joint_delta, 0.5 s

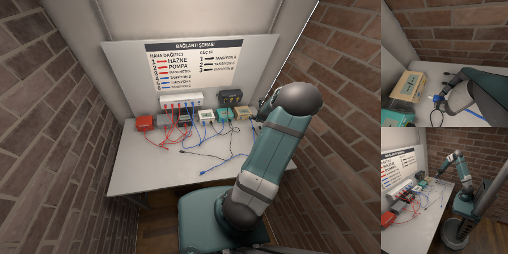R joints 36 35 105 7 81, 581 -338 164, 64 27 -72, -12 -89 -43, 5, tips 16 29 124, 17 51 125, 6 45 63. Torso joints 724. Base. Head -7 50. Camera 17 163 811, 64 -8 -77, -12 -99 0

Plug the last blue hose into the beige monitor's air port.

R489687353469518495t503521494i504480491m500500500 B500500500
